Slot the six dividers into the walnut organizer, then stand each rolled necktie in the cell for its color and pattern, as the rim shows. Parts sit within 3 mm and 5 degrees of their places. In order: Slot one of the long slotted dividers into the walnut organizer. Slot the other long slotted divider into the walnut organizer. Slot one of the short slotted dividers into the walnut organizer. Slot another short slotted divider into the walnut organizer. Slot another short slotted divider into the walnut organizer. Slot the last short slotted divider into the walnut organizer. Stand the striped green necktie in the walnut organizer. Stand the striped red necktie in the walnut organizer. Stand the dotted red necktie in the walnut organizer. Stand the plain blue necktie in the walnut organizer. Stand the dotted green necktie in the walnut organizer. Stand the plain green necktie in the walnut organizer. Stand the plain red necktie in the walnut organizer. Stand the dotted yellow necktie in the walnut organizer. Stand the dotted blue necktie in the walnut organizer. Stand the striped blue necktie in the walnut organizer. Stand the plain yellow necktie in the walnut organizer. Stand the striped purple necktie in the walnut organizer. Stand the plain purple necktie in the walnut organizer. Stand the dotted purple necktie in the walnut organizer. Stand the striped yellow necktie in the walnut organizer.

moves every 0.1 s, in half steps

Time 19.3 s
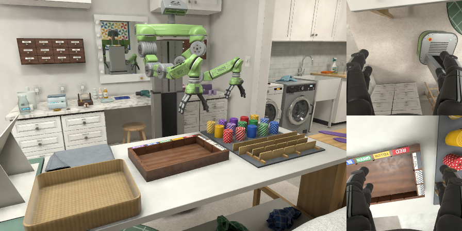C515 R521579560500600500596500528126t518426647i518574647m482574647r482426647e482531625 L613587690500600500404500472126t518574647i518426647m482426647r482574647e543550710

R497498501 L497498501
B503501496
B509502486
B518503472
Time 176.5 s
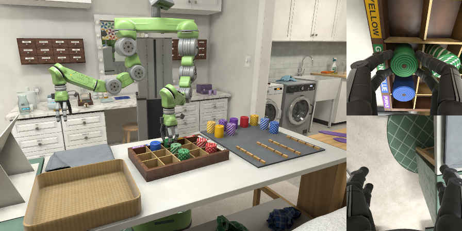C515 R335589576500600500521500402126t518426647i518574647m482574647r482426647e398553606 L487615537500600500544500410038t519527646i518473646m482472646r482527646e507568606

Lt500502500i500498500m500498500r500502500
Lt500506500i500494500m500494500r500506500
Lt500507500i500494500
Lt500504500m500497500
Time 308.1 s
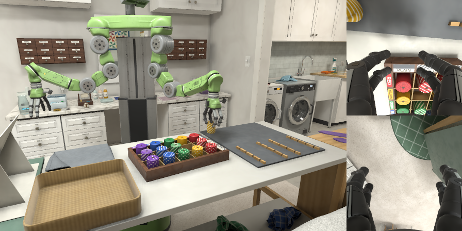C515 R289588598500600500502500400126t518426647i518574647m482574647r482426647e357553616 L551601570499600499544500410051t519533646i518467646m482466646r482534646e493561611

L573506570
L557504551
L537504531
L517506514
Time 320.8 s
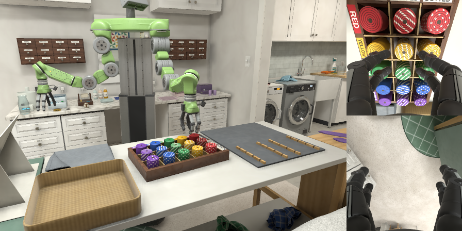C515 R281588632500600500502500400126t518426647i518574647m482574647r482426647e347553650 L514593529500600499544499410051t519533647i518467647m482467647r482533646e488546599

L530402511
L545410519
L562432526
L569454531
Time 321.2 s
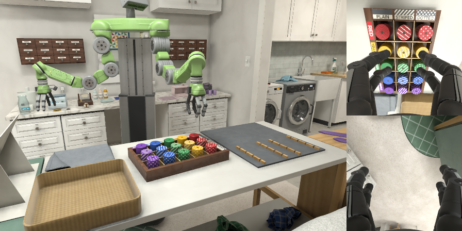C515 R281588632500600500502500400126t518426647i518574647m482574647r482426647e347553650 L523574533500600499544499410051t519533647i518467647m482467647r482534647e493537599

L556478526
L537492516
L517502504
L503502497
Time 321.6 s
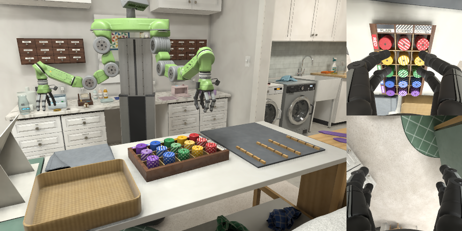C515 R281588632500600500502500400126t518426647i518574647m482574647r482426647e347553650 L532571538500600500544500410051t519533647i518467647m482467647r482534647e497534600

hold
Le509472516
Le509472516
hold
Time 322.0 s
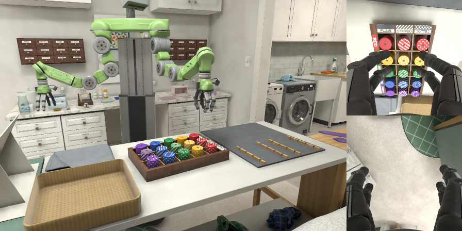C515 R281588632500600500502500400126t518426647i518574647m482574647r482426647e347553650 L532571538500600500544500410051t519533647i518467647m482467647r482534647e497534600

L500504497
Le509472516
L499504496
Le507472515
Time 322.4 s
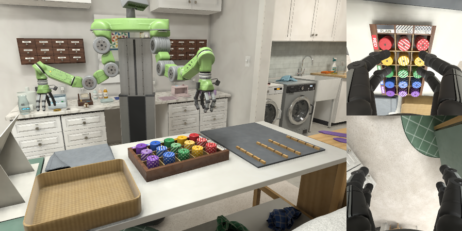C515 R281588632500600500502500400126t518426647i518574647m482574647r482426647e347553650 L532571538500600500544500410051t519533647i518467647m482467647r482534647e497534600

hold
hold
hold
hold
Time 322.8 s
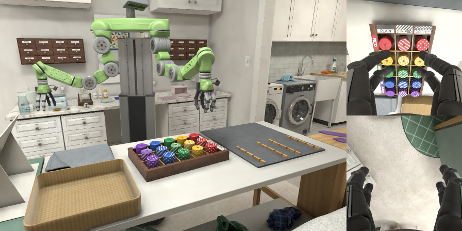C515 R281588632500600500502500400126t518426647i518574647m482574647r482426647e347553650 L532571538500600500544500410051t519533647i518467647m482467647r482534647e497534600

done
